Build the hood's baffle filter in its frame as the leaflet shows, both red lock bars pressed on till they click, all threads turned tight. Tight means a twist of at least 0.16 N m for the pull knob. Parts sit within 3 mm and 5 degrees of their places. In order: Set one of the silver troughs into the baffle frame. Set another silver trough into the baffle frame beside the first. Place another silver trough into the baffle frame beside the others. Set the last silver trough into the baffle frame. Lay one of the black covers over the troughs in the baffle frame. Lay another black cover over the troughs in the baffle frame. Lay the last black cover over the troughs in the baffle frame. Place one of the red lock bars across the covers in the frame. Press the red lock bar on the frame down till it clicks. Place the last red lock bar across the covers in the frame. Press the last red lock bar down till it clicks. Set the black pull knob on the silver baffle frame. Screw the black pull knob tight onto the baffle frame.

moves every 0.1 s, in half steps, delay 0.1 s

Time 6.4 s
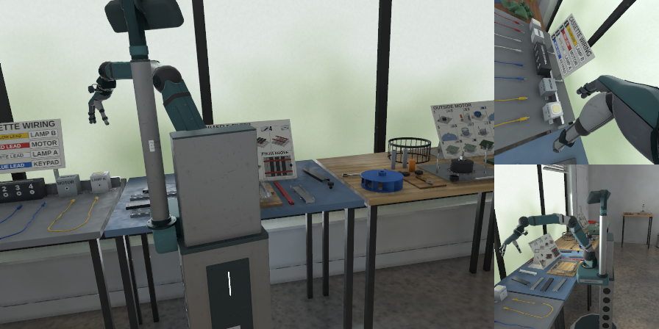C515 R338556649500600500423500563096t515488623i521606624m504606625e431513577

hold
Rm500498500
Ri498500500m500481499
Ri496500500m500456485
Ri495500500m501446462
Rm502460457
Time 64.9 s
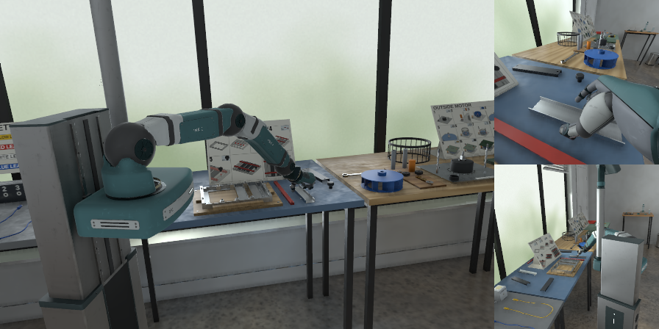C515 R549637623488579561598500520038t515511624i515583625m507543574e483545528

hold
hold
Rt500505500i500495500
hold
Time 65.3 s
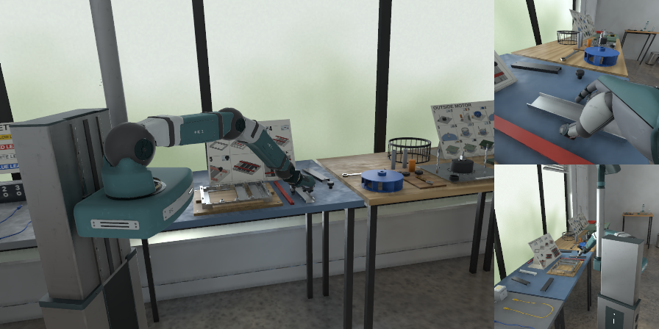C515 R549638623488578561598500520037t515512624i515582626m507543574e483546528

Rt500505500i500495500
Rt500504500i500495500
Rt500503500i500495500
Rt500503500i500495500
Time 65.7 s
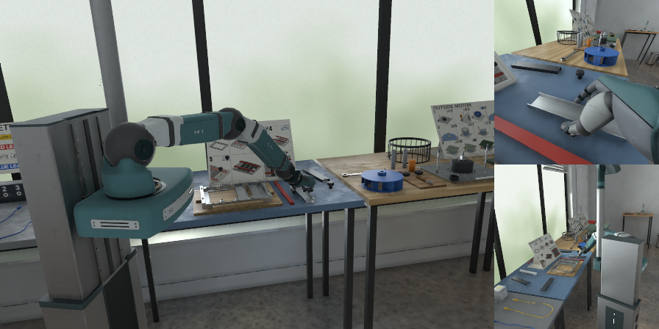C515 R549638623488578561598500520028t515517624i515576626m507543574e483546528

Rt500504500i500494500
Rt500504500i500494500
Rt500504500i500499500
Rt500504499i501495499
Rt500509499i501490498m500500497
Rt501513497i502485496
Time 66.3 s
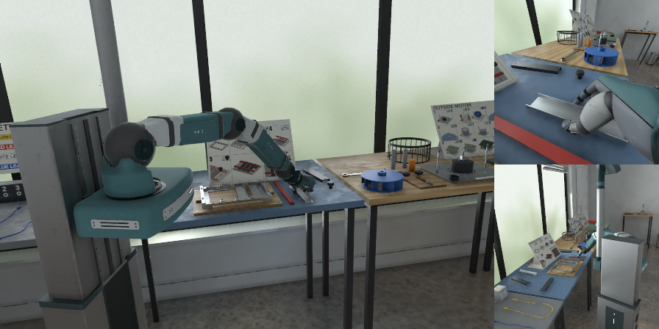C515 R549638623488578561598500520022t515520624i515571626m507543573e483546528

R500496500i502487497m500500497
R500480500t501514497i502486497m500500497
R500460500m500500497
R502438499i501486497m500500497
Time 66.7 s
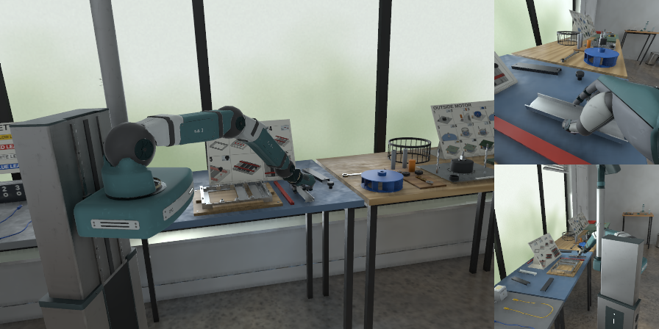C515 R549634623488578561598500520022t515521624i516570625m507543569e483542528

R502426493500502500500
R509428470503506500500m500500497
R516444443504510502500
R518468427504512502500m500500497
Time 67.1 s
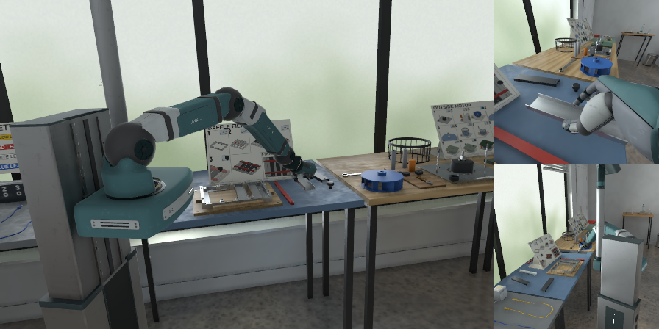C515 R551621617490577563599500516022t515521624i515570625m507544565e484527525

R518488427503512500500
R516500441503510500500
R512500457m500501499
R505500478500504500500
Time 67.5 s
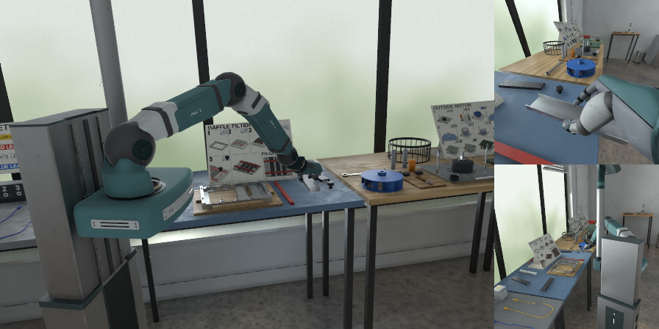C515 R554619605494576565600500509022t515521624i515570625m507544563e486519521

hold
hold
R502500499
hold
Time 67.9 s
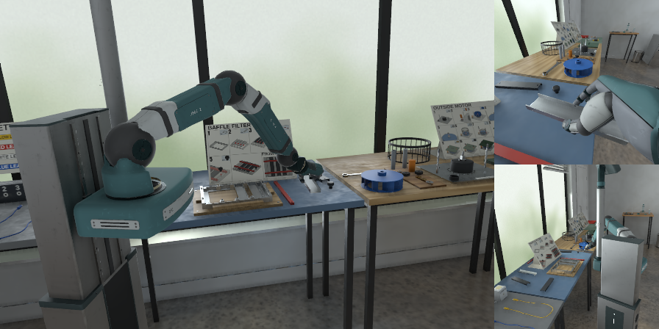C515 R555619604495576565600500508022t515521624i515570625m507544563e486519520

B494500502
B483500507
R497498500500500500500 B470500514
R493496501 B459499522
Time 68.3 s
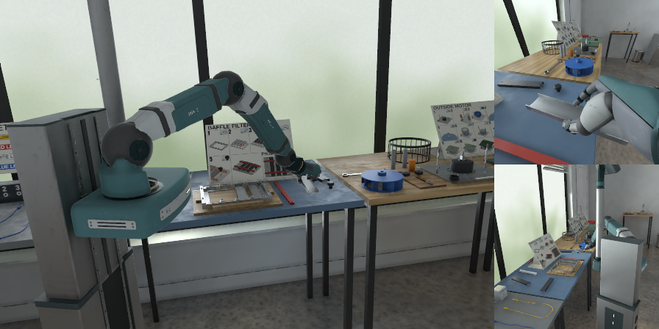C515 R548620606494576565600500510022t515521624i515570625m507544563e479519522

R496498501 B449498527
B441498529
B435498529
B431498531
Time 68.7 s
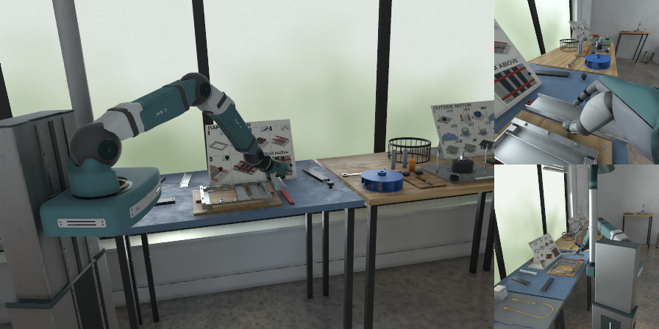C515 R512620620489576564598500518022t515521624i515570625m507544563e452519531

B430498531
B432498530
B436498529
B443498526
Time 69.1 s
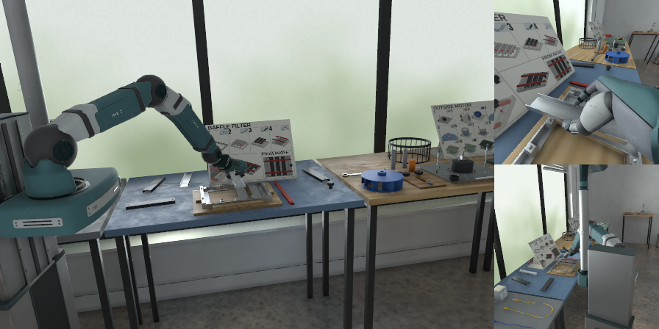C515 R471619633483576563596500526022t515521624i515570625m507544563e418519538

B451499521
B461499516
R503500497 B473499511
B486499506
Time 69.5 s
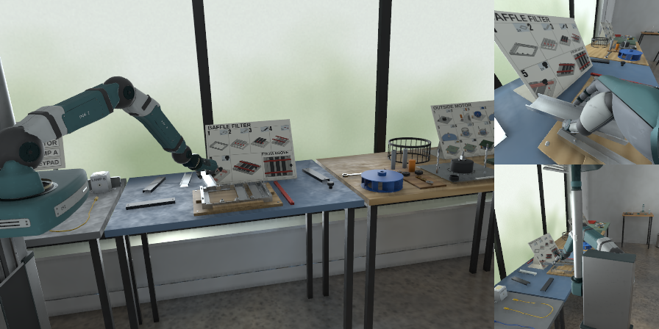C515 R445619638480576562595500531022t515521624i515570625m507544563e398519541

B496500494
B500500478
R503500500 B501500460
R502498499 B500500449
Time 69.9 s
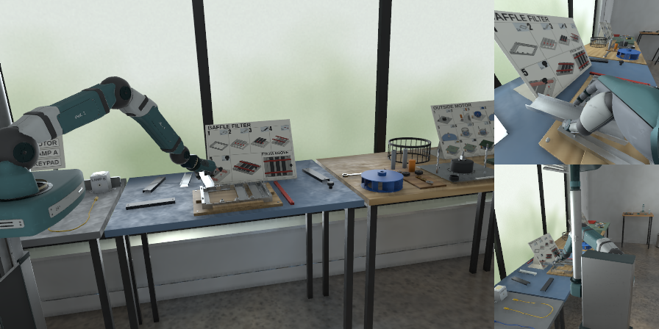C515 R453619632483576563597500526022t515521624i515570625m507544563e400519538

B500500451
B500500464
B500500483
R496500501
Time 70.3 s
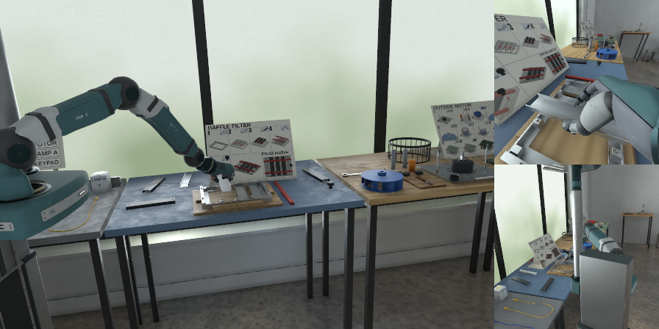C515 R470619619490576565599500516022t515521624i515570625m507544563e407519531

R496500501
hold
hold
R502502499
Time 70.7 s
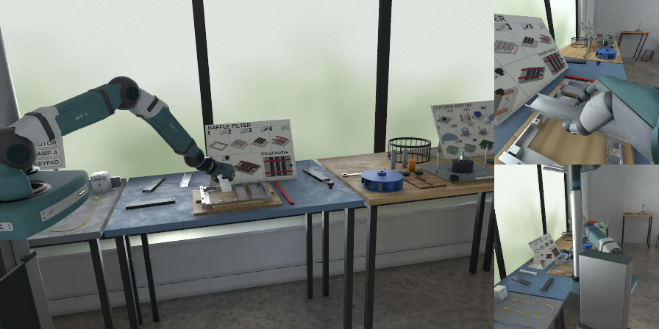C515 R469619620490576565599500516022t515521624i515570625m507544563e407519531

R504516499
R510530500
R513536500500500497500
R512532498
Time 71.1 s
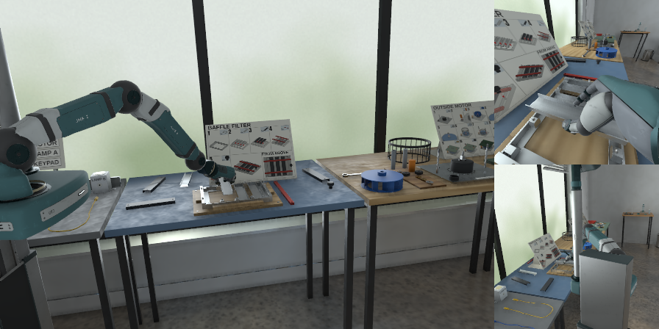C515 R470624620490576564599500516022t515521624i515570625m507544563e408522532

R506518498
hold
hold
R500500500
R501504502
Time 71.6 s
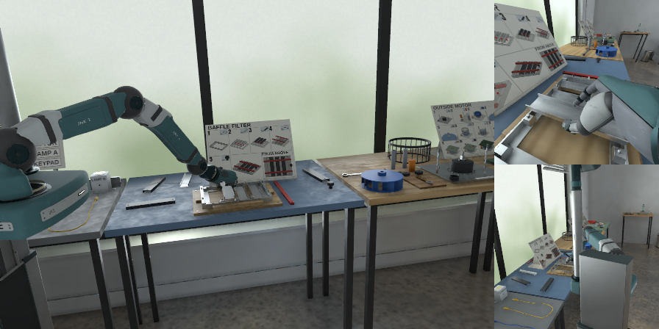C515 R471627620491576564599499516022t515521624i515570625m507544563e409526532

R501508502500502503500
R500510500
R500510500
R500508500
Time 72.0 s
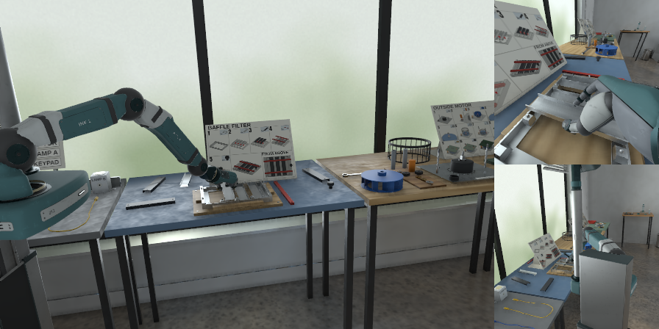C515 R471629620490576564599500515022t515521624i515570625m507544563e409528532

R500508500
R500506497
R500506497
R500504497
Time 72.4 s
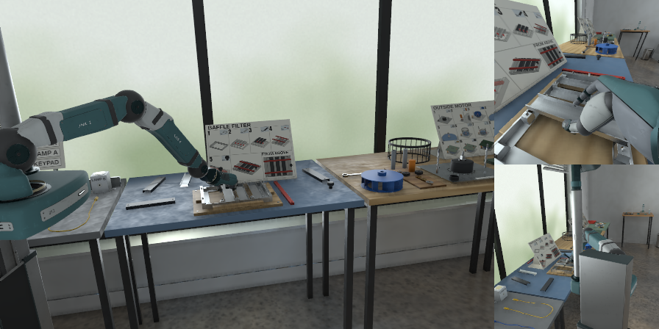C515 R471630620490576564599500515022t515521624i515570625m507544563e409529533

R500504497
R500506497
R500508500
R500510500
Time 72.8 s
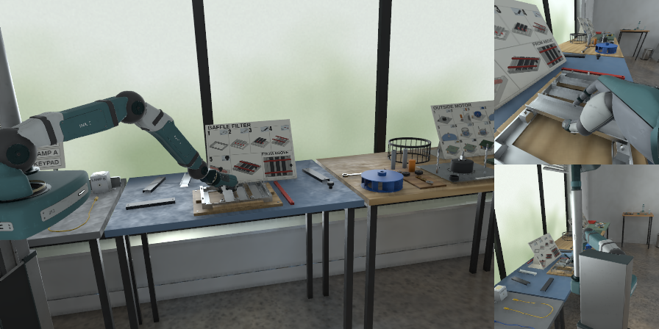C515 R471632620490576564599500515022t515521624i515570625m507544563e409530533

R498510501
R500510500
R500510500
hold
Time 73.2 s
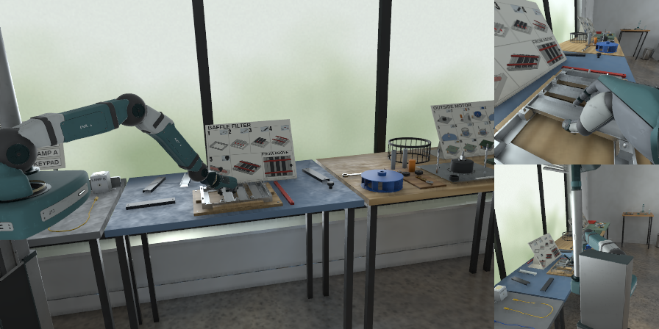C515 R471634620490576564599500515022t515521624i515570625m507544563e409532533

hold
R497500500t501510499i501490498
Rt500503500i500496500
R497498500t500499500i500501500
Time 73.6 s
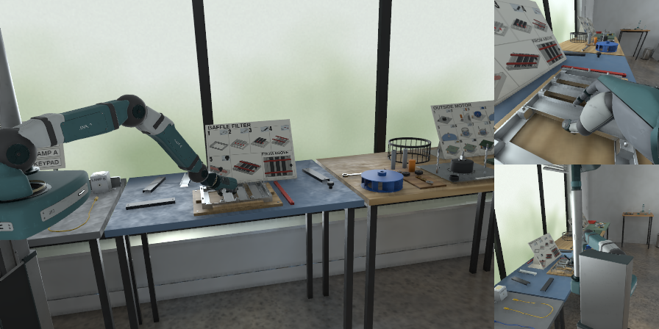C515 R471634620490576565599500515023t515520624i515571626m507544563e409532533

R499496498t500497500i500503500
R500482500t500495500i500505500
R500462500i500506500m500499505
R496440501497498500500t500499500i500504500m500500506
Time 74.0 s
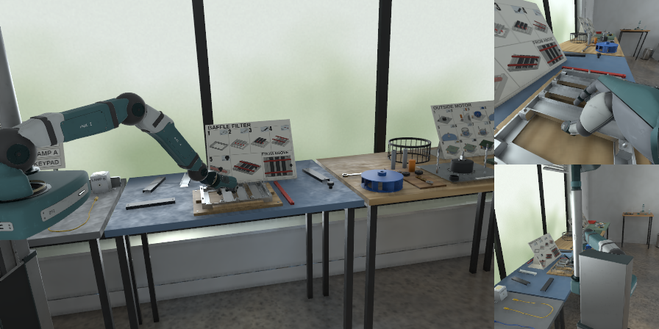C515 R471632620490576565599500515029t515516625i515575626m507544563e409531533

R491428502493494498500m500500507
R481442505483486495500m499500506
R472466507475480494500m499500505
R468486508472476494500m500500503
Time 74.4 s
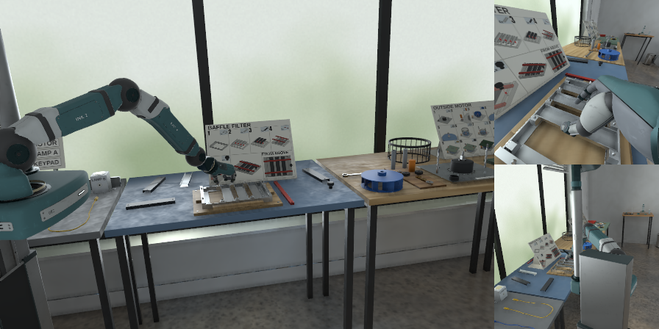C515 R468620620487582555597499524030t515516624i515578626m506544573e406519532

R468492508474474493500
R468496508474472490500i500499500
R471496508476472489500
R472498507477472490500
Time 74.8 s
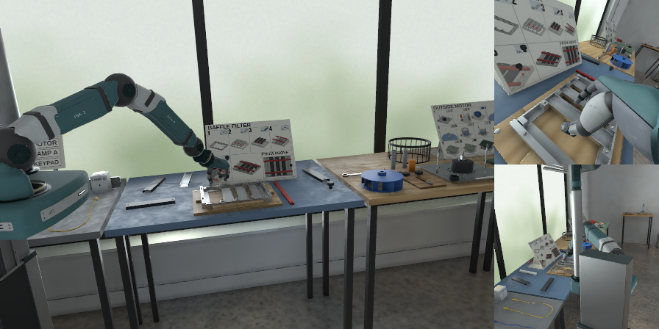C515 R461619621484592537591499542030t515516624i515577626m506544574e404516533

R471498508478472489500
R469498507480470488500
R471498505482470487500
R471498505482470487500
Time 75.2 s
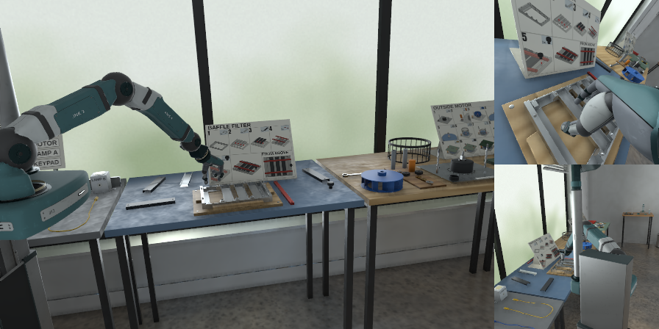C515 R456619621486597520580499560030t515516624i515577626m506544574e401515534

R472500507483468485500
R472500507485468484500
R474498506486470486500
R473498504486470486500
